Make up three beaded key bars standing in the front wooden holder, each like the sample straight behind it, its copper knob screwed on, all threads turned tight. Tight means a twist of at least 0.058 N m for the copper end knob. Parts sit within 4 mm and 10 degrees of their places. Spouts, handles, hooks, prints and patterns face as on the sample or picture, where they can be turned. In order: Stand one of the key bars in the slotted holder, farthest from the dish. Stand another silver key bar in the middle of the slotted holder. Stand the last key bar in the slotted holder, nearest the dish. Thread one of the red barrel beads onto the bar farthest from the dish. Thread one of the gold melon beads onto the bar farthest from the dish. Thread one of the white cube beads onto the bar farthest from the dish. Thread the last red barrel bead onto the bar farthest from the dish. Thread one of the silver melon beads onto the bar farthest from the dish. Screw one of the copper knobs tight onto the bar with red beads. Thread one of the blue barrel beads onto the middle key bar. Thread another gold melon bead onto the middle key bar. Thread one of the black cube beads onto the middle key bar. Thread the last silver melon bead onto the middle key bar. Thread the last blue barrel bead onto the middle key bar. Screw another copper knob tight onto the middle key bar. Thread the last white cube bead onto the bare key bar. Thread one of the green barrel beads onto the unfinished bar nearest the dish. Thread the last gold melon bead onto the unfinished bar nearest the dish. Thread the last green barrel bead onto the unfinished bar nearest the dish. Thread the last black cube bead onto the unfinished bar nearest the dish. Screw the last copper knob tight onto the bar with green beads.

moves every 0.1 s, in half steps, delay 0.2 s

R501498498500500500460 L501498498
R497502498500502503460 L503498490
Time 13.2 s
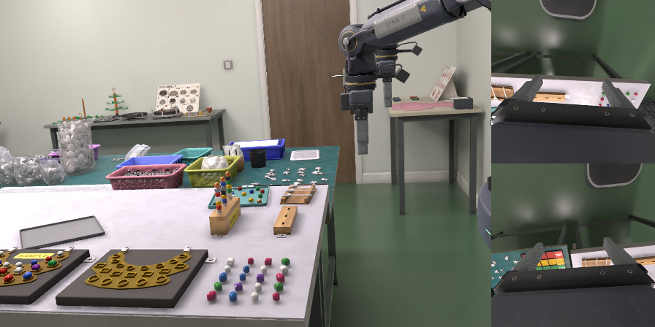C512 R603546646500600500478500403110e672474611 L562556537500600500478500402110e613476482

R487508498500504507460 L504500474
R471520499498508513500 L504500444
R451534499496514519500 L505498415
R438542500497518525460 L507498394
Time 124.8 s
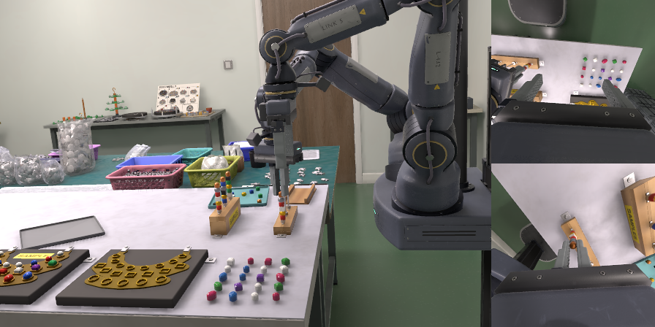C512 R515586560500600500418500557012e549504627 L517556518500600500481500402110e591474507

R503500502499608502500
R503500502500612500500
R502500501500614500500
R502500501500614500500
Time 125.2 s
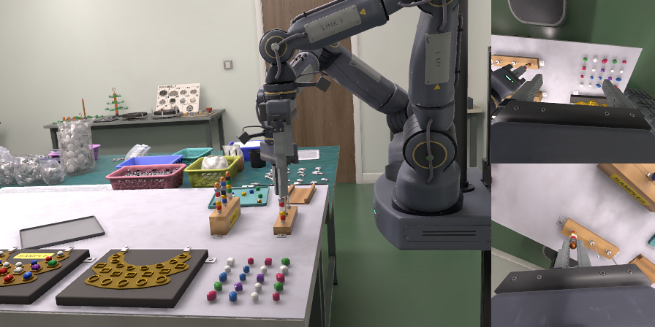C512 R515586560500600500467500594013e552501625 L517556518500600500481500402110e591474507

R502500501500612500500
R502500501500616500500
R503500502500612500500e525482471
R503500502500614500500
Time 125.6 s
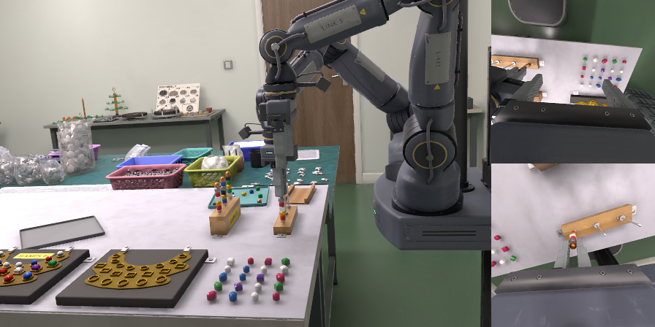C512 R515586560500600500548500588013e556497620 L517556518500600500481500402110e591474507

R503500502500614500500
R502500501500612500500
R502500501500614500500
R502500501500612500500
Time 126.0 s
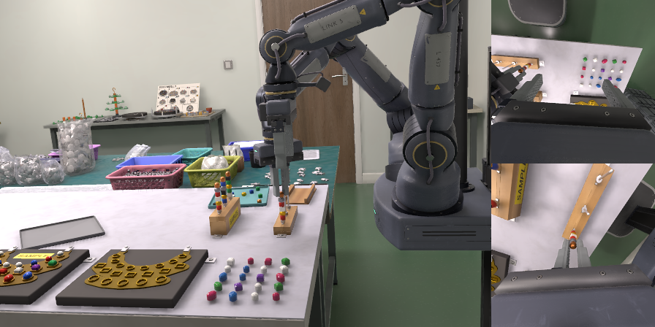C512 R515586560500600499597500522013e561494615 L517556518500600500481500402110e591474507

R503500502500614500500
R503502502500612500500
R502502501501612498500
R502502501501612498500
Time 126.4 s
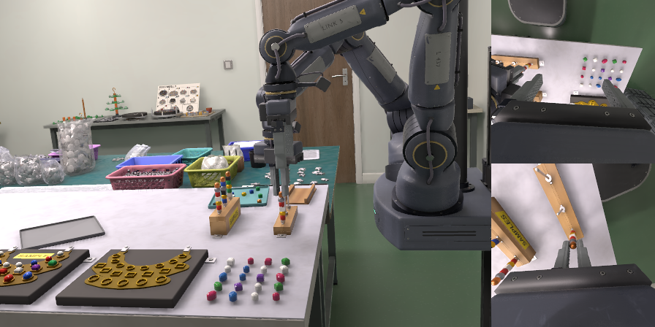C512 R515586560500600499582500443013e566492609 L517556518500600500481500402110e591474507

R503502502500614500500
R503502502500612500500
R503502502500612500500
R502502501500612500500
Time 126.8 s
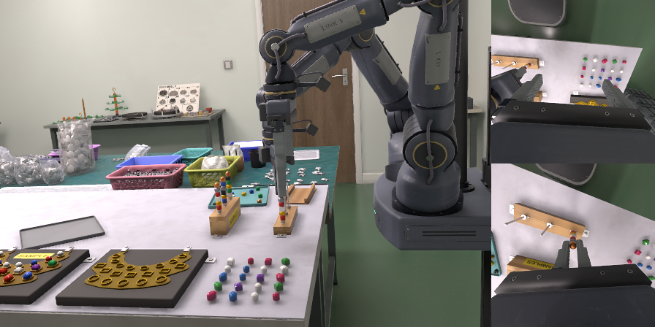C512 R515586560500600500513500401013e570491603 L517556518500600500481500402110e591474507

R503502502500612500500
R503502502500612500500e525508459
R503502502501612498500
R504502501501614498500
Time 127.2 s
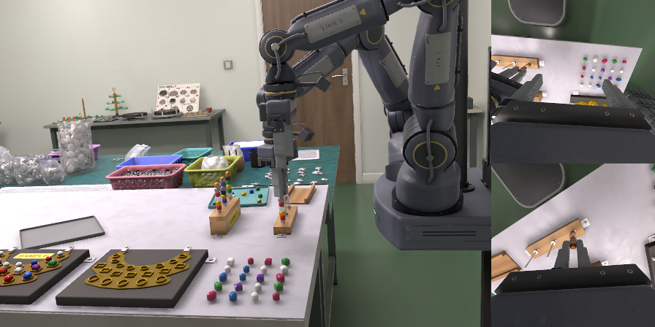C512 R515586560500600499435500424013e575491596 L517556518500600500481500402110e591474507

R503502502500612500500
R502502501502612501500
R503502500502616497500
R503502500502606497500
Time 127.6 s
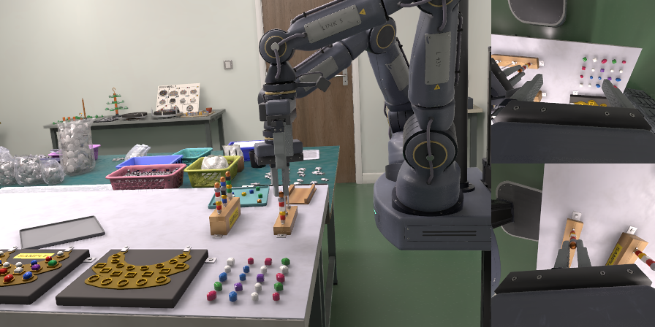C512 R515586560499600498400499496013e580492589 L517556518500600500481500402109e591474507

R503502502501564498500
R503502502500524500500
hold
R503502502500500500500
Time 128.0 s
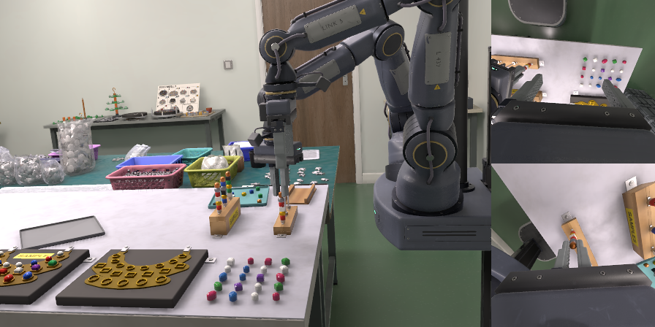C512 R515586560500600500416500554013e583496583 L517556518500600500481500402110e591474507

R503502502500500500510
R503502502500498500506
hold
hold
R502500501500492500500
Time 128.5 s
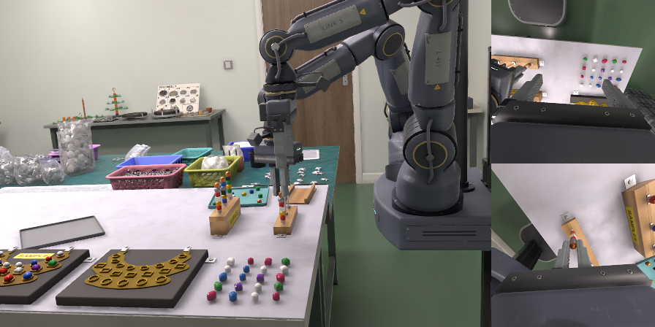C512 R515586560500600500416500555019e584496582 L517556518500600500481500402110e591474507

R502498501500454500500
R503498502500412500500
R503498502500392500500
R502498501500386500500
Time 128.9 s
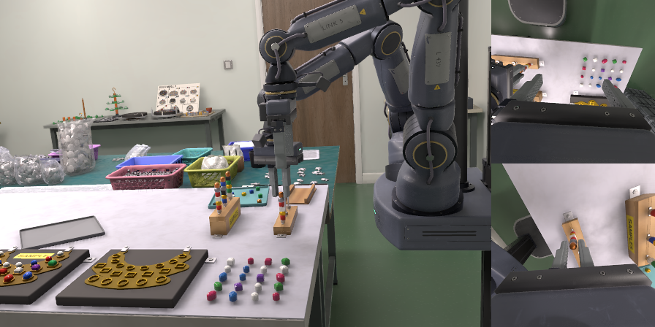C512 R515586560500600500406500535019e583495584 L517556518500600500481500402110e591474507

R502498501500388500500
R506498499500384500500e485490528
R512498497494374505500
R510496493487372515500
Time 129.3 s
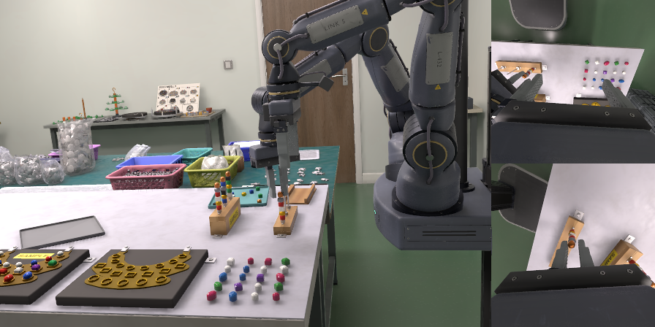C512 R514586561505600502408506461019e576494590 L520556520502600501476501403110e592474507

R503494500492378511500
R500498500497382508500
R499498502499384504500
R500500503499384502500
